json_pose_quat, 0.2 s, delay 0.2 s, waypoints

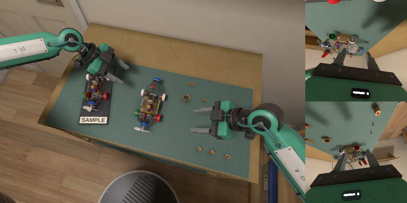R 516 41 123, -25 66 -71, -94 -35 1, 60. L 514 369 132, 25 -66 -71, 94 35 0, 59. Base. Camera 306 61 700, 29 24 -93, 58 -82 -3
{"right": {"position": [0.516, 0.041, 0.123], "rotation": [0.215, -0.759, 0.527, 0.316], "gripper": 0.060}, "left": {"position": [0.514, 0.369, 0.132], "rotation": [0.315, 0.526, 0.759, -0.218], "gripper": 0.059}, "base": [0.000, 0.000, 0.000]}

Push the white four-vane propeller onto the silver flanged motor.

{"done": true}
